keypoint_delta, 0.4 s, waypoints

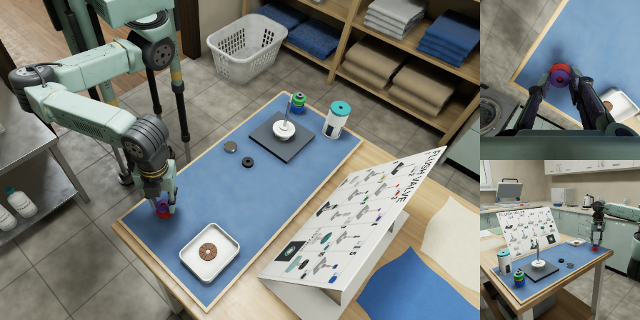R -159 740 420, 0 100 0, 100 0 -3, 34. Base. Camera 804, 4 80 60, 100 -5 0

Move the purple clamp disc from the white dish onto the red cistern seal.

R500519500535500499467500501 B500500500
